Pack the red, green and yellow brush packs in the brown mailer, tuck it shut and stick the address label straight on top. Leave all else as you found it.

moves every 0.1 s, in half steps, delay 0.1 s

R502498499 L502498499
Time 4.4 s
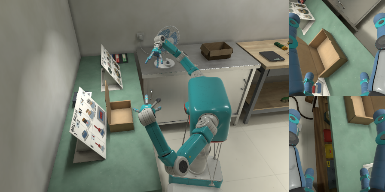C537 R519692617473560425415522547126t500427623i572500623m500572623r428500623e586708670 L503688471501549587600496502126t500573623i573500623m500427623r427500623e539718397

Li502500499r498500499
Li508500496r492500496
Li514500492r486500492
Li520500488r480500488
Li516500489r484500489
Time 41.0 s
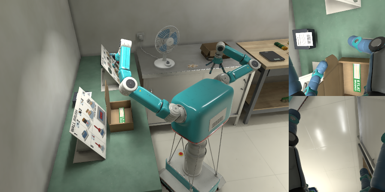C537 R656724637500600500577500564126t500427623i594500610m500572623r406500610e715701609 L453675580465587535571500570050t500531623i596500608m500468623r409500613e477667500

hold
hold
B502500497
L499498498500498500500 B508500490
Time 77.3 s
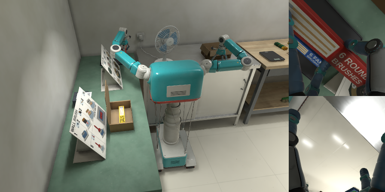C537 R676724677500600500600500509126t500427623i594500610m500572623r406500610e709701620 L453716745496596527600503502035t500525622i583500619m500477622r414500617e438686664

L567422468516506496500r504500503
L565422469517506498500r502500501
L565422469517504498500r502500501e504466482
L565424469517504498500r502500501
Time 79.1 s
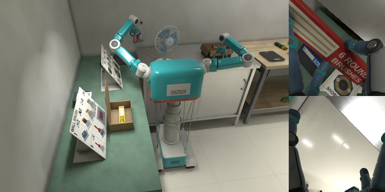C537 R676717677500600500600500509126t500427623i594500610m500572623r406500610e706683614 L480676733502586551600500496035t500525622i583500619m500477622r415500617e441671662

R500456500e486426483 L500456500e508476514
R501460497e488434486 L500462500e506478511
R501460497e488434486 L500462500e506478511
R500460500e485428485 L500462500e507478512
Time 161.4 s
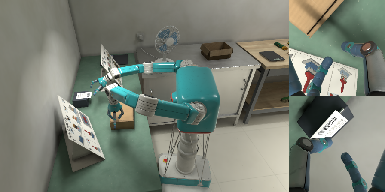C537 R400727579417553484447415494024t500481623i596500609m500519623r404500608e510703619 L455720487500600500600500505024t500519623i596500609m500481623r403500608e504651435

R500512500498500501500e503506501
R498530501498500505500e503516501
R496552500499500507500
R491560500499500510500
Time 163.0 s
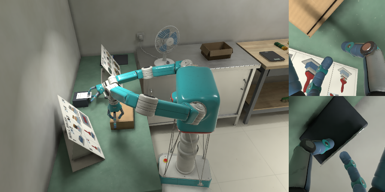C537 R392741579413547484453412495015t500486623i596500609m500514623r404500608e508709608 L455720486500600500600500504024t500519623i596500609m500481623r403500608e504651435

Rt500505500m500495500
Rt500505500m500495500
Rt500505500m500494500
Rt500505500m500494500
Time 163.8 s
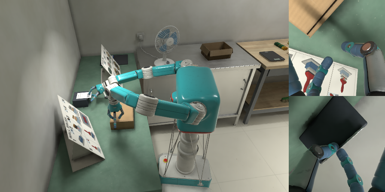C537 R392741579413547484453412495000t500495623i596500609m500508624r404500609e508709608 L455720486500600500600500504024t500519623i596500609m500481623r403500608e504651435

Ri495500504m500486492r505500504
R504498500t500508496i495500504m500485492r504500503
Rt500509495i495500504m500483491r505500504
Rt500510494i494500504m500482489r505500504
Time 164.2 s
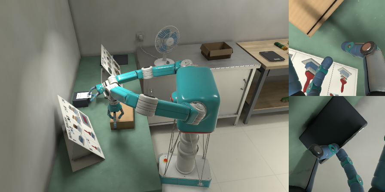C537 R392741579413547484453412495000t500496622i590500614m500507623r409500613e508709608 L455720486500600500600500504024t500519623i596500609m500481623r403500608e504651435

R503496501t500511493m500481488r505500503 Lt500496500m500503500
R504486500t500512493i496500502m500480487r502500501 Lt500495500m500504500
R507472501499500498500t500513492i495500503m500479486r502500501 Lt500495500m500504500
R507458501501500497500t500513491i495500503m500478485r504500502 Lt500495500m500505500
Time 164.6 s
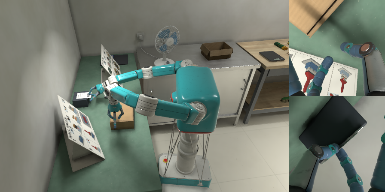C537 R392740579413547484453412495000t500496622i584500617m500506623r415500617e508708609 L455720486500600500600500504018t500515623i596500609m500484623r403500608e504651435

R507444501501500497500t500514490i495500503r505500503 Lt500495500m500505500
R504428498t500514490i496500502m500477484r506500503 Lt500495500m500505500
R501420497501500497500i496500502m500477483r505500503 Lt500495500m500505500
R516416487e498456517 Lt500495500m500505500
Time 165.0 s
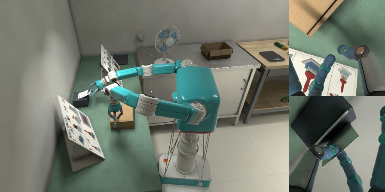C537 R393727579414549484452413495000t500497622i579500620m500505623r420500619e507701611 L455720486500600500600500504007t500509623i596500609m500489623r403500608e504651435

R537424476501500497500t500514490i497500501r504500502 Lt500495500m500505500e502494504
R563454461 Lt500496500m500505500
R583482448499502498500 Lm500505500
R594498442498502496500 Lt500496498i500500501m500507497r501500501
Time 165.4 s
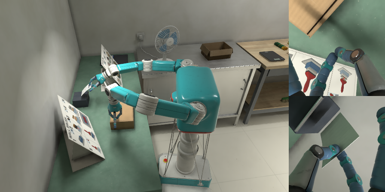C537 R403715572415550484450414494000t500497622i576500622m500505623r424500622e509697620 L455719487500600500600500504000t500504624i596500609m500493624r403500608e504650435

R595496440 Lt500490494i497500503m500514491r504500504
R595498440501502497500 Lt500495497i495500504m500507496r505500504
R595500440e502506504 Lt500495498i494500505r505500504
R595498440501502497500e499500498 Lt500496498m500505497r504500503
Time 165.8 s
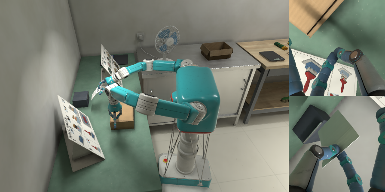C537 R423715559416552486448414496000t500497622i575500622m500505623r424500622e511700623 L455720487500600500600500504000t500504623i592500612m500494623r407500612e504650435

R595496440e495504487 Lr505500503
R595498440499502498500e492504477 Lr505500503
R593500441498502496500
R593498441501502497500 Lt500497498
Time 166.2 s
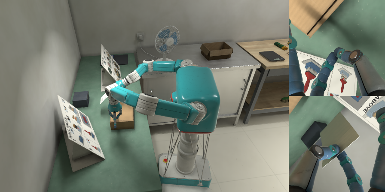C537 R443715546416553487447415497000t500497622i575500622m500505623r424500622e510701620 L455720486500600500600500504000t500503623i588500615m500494624r413500615e504650435

R593498441501502497500 L501498502
R588502443501502497500 L499500514
R577510449501502497500e489502451 L497504531m500505497
R553526467500502496500 L490508558
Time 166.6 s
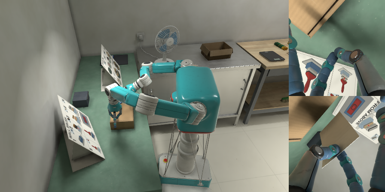C537 R462716534417554488446416497000t500497622i575500622m500505623r424500622e507702609 L454720489500600500600500505000t500504623i588500615m500494623r414500616e503651438

R530542484500500491500 L486512578t500497498
R515550494501500490500 L482514594
R511546499501500493500 L484514600e480524593
R512540501499500494500 L488512595e487524593
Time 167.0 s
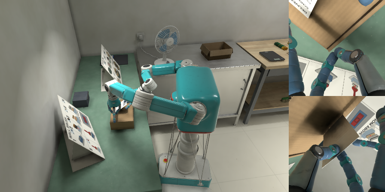C537 R468725530420559489441419497000t500497622i575500622m500505623r424500622e508707607 L451723506501600500600499505000t500504623i588500615m500494623r414500616e497656455

R512536501500500496500 L493510588
R512532501501500497500 L499506564m500504497
R511526499501500497500 L500502541t500498498
R508514498 L501498518
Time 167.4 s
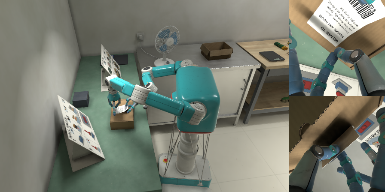C537 R470733531422561489439421497000t500497622i575500622m500505623r424500622e509712607 L449726522501600500600499505000t500504623i588500615m500494623r414500616e496661469

L503498505
L502496499m500504498
hold
L503498501
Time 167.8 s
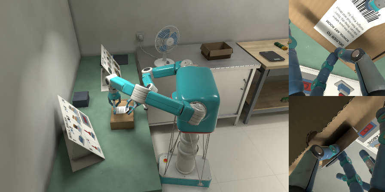C537 R470735531422562489438421497000t500497622i575500622m500505623r424500622e509712607 L449726524500600500600500505000t500504622i588500615m500494622r414500616e496661470

L502508504
L504520507
L506532511
L507538512
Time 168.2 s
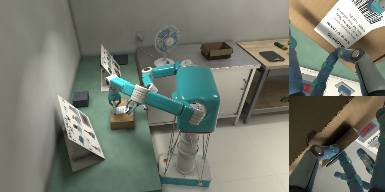C537 R470735531422562489438421497000t500497622i575500622m500505623r424500622e509712607 L449729525500600500600500504000t500504622i588500615m500494622r414500616e496663471

R503498501 L505534509
L502524504
L503516501
L503512501e500502504
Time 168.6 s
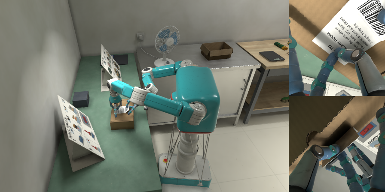C537 R470735531422562489438421497000t500497622i575500622m500505623r424500622e509712607 L450736527500600500600500505000t500504622i588500615m500494622r414500616e495666472

L503506501
Lt500493496i502500498m500511494
Lt500488493i501500499m500518489r502500502
Lt500487492i499500501m500519488r504500502
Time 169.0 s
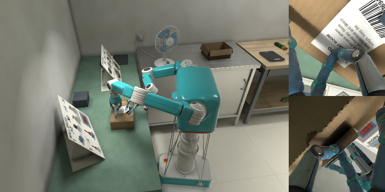C537 R470735531422561489438421497000t500497622i575500622m500505623r424500622e509712607 L450737527500600500600500505000t500504622i588500615m500495622r414500616e495666472

Rt500511493m500482488 Li499500501r505500503
Rt500504498m500494497 Lt500487493i499500501m500519488r506500503
Rt500499500m500501500 Li499500501
Rt500498500m500502500 Lr504500502
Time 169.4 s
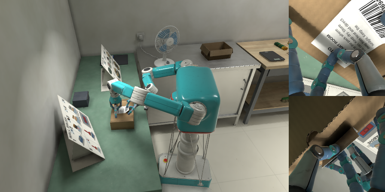C537 R470735531422561489438421497000t500497622i575500622m500506623r424500622e509712607 L450737527500600500600500505000t500503622i586500617m500495622r419500619e495666472

Rt500497500m500503500 Lt500487492i499500501m500520487r504500502
Rt500496500m500504500
Rt500490500i509500495m500507500r490500495 Lr503500502
Rt500489500i514500492r488500493
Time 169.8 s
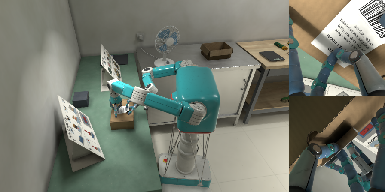C537 R471735531422561489438421497003t500493622i576500621m500509623r424500622e509712607 L450737527500600500600500505000t500502622i585500618m500495622r423500621e495666472

Rt500490500m500505500r486500491
Rt500494500i513500491r488500491
Ri509500494r491500493
Rt500499501i507500495r494500495
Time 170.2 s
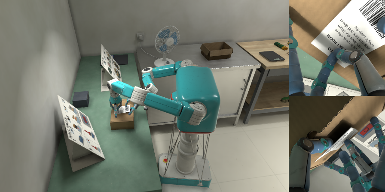C537 R470735531422561489439421497019t500482623i591500613m500514623r409500612e509712608 L450737527500600500600500505000t500502622i585500618m500495622r424500622e495666472

hold
Rt500501501
Rt500502500r499500499
Rt500502500
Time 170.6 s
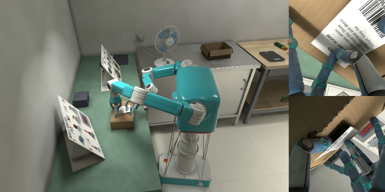C537 R470735531422561489438421497020t500482624i596500609m500515623r404500609e509712608 L450737527500600500600500505000t500502622i585500618m500495622r424500622e495666472

R509496500t500502500
R519496501t500502500
R530496500e499498498
R532494501t500502499e498496496
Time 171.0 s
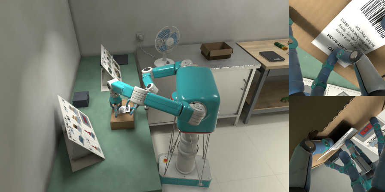C537 R473735531422561489439421497017t500484624i596500609m500515623r404500608e509712607 L450737527500600500600500505000t500503622i585500618m500495622r424500622e495666472

R530494500 L501506497
R525496500
R516498500
hold
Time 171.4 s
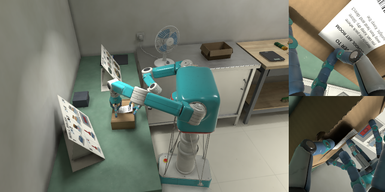C537 R478734531422561489439421497015t500486623i596500609m500515623r404500608e509713607 L450737527500600500600500505000t500502622i585500618m500495623r424500622e495666472

R500498500t500499500
hold
hold
Lt500490494i498500501m500516490r503500501
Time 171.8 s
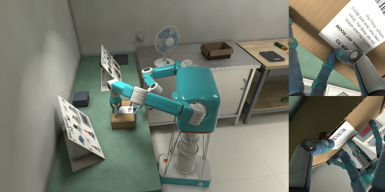C537 R478734531422561489438421497016t500485623i596500609m500515623r404500608e509713607 L450737527500600500600500505000t500502622i585500618m500495623r424500622e495666472

R500496504 L501502497t500493495m500512492r502500501
R501492515 L504492498t500502498i503500497m500503496r494500497
R503484535501498497500 L511482499t500513500i508500494m500491500r485500492
R504476557503496494500 L523476501t500517500i510500493m500484501r483500490
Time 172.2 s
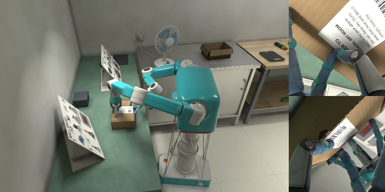C537 R478733533422562489438421497016t500485623i596500609m500515623r404500608e509712611 L450736527500600500600500504000t500505622i584500618m500495622r423500621e495665472

R501468577502494492500t500493500m500507500e518476584 L537480505t500515501i510500492m500485502r487500491
R496464589504492491500t500485500m500516500 L546488505t500508501i507500494r491500493
R490462594505490488500t500484500m500516500 L552496504m500496501r493500494
R484462593506490485500 L552498504t500500501i503500497m500499500
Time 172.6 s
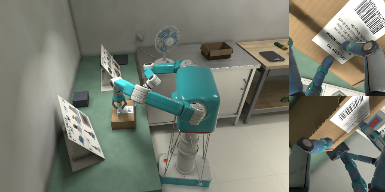C537 R478727550427567487433426492034t500476623i596500609m500523623r404500608e515706630 L458733527500600500600500504027t500520623i593500611m500480623r407500611e497659468

R479460591508488485500 L543502504t500499500e508480493
R476460590508488485500 L527510504m500501500r499500499
R477460588508488485500 L514514501
R479462582506490485500 L509518500t500499500m500501500
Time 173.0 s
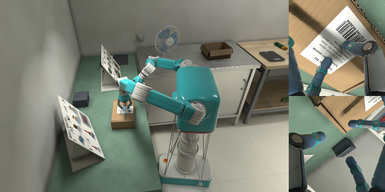C537 R473719570437576484426435482050t500468623i596500609m500531623r404500608e525698647 L466735528500600500600500504026t500520623i593500611m500480623r404500608e498657468

R483468569504492486500 L504514500
R488478550504494491500 L504506498
R493486529503496496500 L504504498
R498492513501498497500
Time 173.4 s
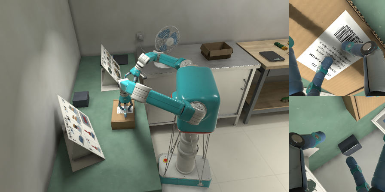C537 R470714583445581483422442476050t500468623i596500609m500531623r404500608e531694653 L466737528499600500600501504025t500519623i593500611m500481623r404500608e497657467

hold
hold
hold
L503490496t500508500m500492501
L502474492t500515500m500484501
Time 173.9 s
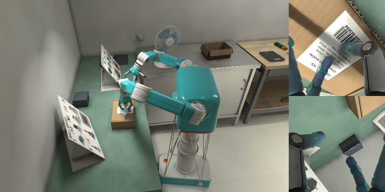C537 R470713584446582482422443475050t500468623i596500609m500531623r404500608e531694653 L466737528500600500600500504025t500519623i593500611m500481623r404500608e497657467

L502450483501500502500t500513500
L505438468501502506500t500506500m500492500
L512444441501506515500m500498500e528442439
L516458421502510524500
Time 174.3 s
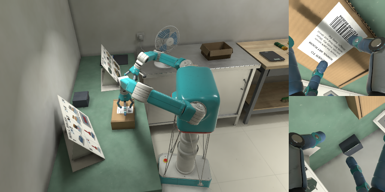C537 R470713584446582482422443475050t500468623i596500609m500531623r404500608e531694653 L467727523496600501600504503052t500532623i593500611m500467624r404500608e501649459

L518468408503512530500
L519472405501514531500
L519472405500514530500
L519472405502512529500e560474401
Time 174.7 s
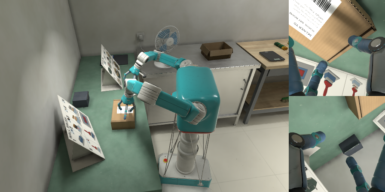C537 R470713584446582482422443475050t500468623i596500609m500531623r404500608e531694653 L470721503474597504596526494051t500532623i593500611m500468624r404500608e511639437

L518472404503512530500e566484399
L519474405503512530500e568500395
L519476413502512529500
L517478422502510524500
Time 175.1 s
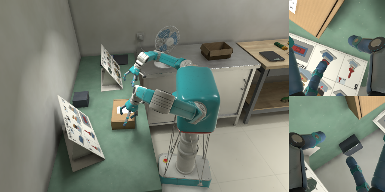C537 R470713584446582482422443475050t500468623i596500609m500531623r404500608e531694653 L473715483454588509587547486051t500532623i593500611m500468624r404500608e526639414

L512484443501508518500
L508490464499504512500
L503492485
hold
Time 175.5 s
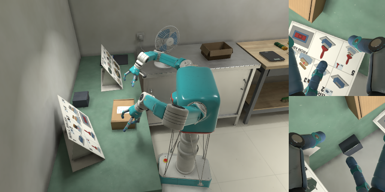C537 R470713584446582482422443475050t500468623i596500609m500531623r404500608e531694653 L475712472444582513580557482051t500532623i593500611m500468624r404500608e534643404

L502498499
hold
R501498502 L503498501
B500501506
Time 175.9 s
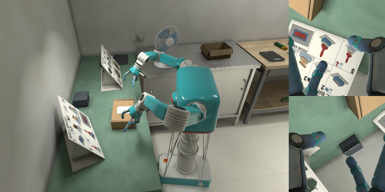C537 R470713584446582482422443475050t500468623i596500609m500531623r404500608e531694653 L475712472444582512580557483051t500532623i593500611m500468624r404500608e534643404

B499501516
B499501529
R505496497 L505496497 B498502542
R501496497 B498503551
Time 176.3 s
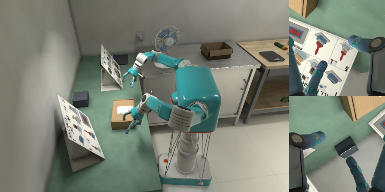C537 R466713577447582479424443470050t500468623i596500609m500531623r404500608e522694650 L479712465444582508581557488051t500532623i593500611m500468624r404500608e543643401

R499498498 B497504560
B497506567
R502498499 L502498499 B497508573
B497510577
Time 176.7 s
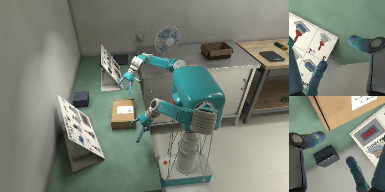C537 R459713554452582469431443456050t500468623i596500609m500531623r404500608e501694637 L493712448443582498582557504051t500532623i593500611m500468624r404500608e568643397

R499498498 B496512579
L502498499 B496515579
B497518578
B497520576
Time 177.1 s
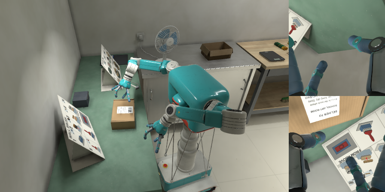C537 R457713527460582459442443442050t500468623i596500609m500531623r404500608e478694617 L514712430445582485579557522051t500532623i593500611m500468624r404500608e598644398

B498522570
L501496502 B499525566
B501527558
B502528549
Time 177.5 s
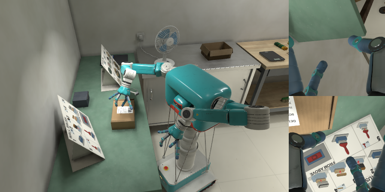C537 R459713505468582452454443432050t500468623i596500609m500531623r404500608e464694597 L533712420449582475574557536051t500532623i593500611m500468624r404500608e622644403

B503530533
L499498503 B503531518
R500498504
L499496503
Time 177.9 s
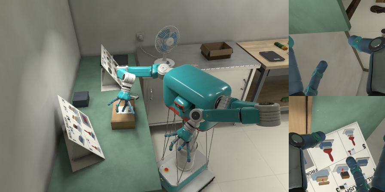C537 R460713497472582451459443429050t500468623i596500609m500531623r404500608e459694589 L539712417451582472571557541051t500532623i593500611m500468624r404500608e629644406

hold
hold
hold
R497496506498502496500t500504500m500495500 B500500500
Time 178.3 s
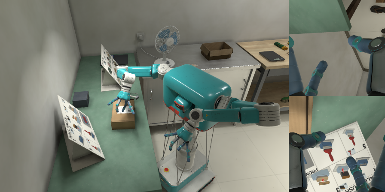C537 R460713497472582450459443429050t500468623i596500609m500531623r404500608e459694589 L539712417451582472571557541051t500532623i593500611m500468624r404500608e629643406

R491496512493506492500
R485496519488510486500t500504500m500495500
R474496528485516481500t500501500m500498499 L499498503
R465498532483518477500t500507498i499500501m500490497r501500502
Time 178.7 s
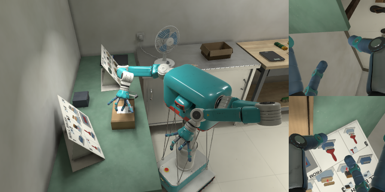C537 R457713500476581446448442437041t500472623i596500609m500527623r404500608e460696595 L540712417451582472571557541051t500532623i593500611m500468624r404500608e630643407

R467496536482518476500t500502500i500500499m500496499r500500501 L499496503
R471494534481518474500t500508497i498500501m500489496r502500502 L504494503
R469496531481518474500t500499501i501500499m500504501r500500499 L504496500
R463498529482518476500t500498501i503500497m500505502
